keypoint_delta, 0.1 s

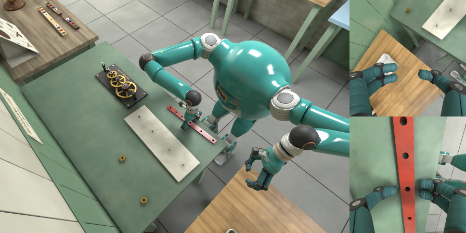R 79 957 517, 1 100 0, 67 0 74, 40, tips 0 -29 130, 12 28 130, -12 28 130. L 255 725 179, -47 84 -26, 12 35 93, 38, tips 0 28 130, 12 -27 130, -12 -27 130. Base. Camera 956, 0 86 51, 100 0 0

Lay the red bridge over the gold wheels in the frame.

R501502499497500496503500503t500500500i500500500m500500500 L500500500501502504499498496t500500500i500500500m500500500 B500500500
